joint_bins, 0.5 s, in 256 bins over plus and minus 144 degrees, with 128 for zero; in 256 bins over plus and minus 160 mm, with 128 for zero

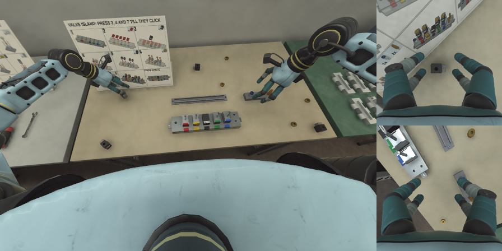R joints 96 87 -96 120 -84 78 -119, 411 -329 165, 11 19 -98, 87 -48 1, 67, tips 19 -42 131, 19 42 131, -19 41 131, -19 -41 131. L joints 66 60 -75 86 88 -59 67, 570 290 77, 30 -30 -91, -71 -71 0, 55, tips 19 36 131, 19 -35 131, -19 -36 131, -19 36 131. Torso joints 714. Base. Camera 112 -5 570, 39 -4 -92, -9 -100 0

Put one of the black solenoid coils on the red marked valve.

128 128 128 128 128 128 128 153 128 128 128 128 128 128 128 128 128 128 128 128 128 128 128 128 128 128 128 126 128 128 128 128 128 128 128 128 128 128 128 128 128 128 128 128
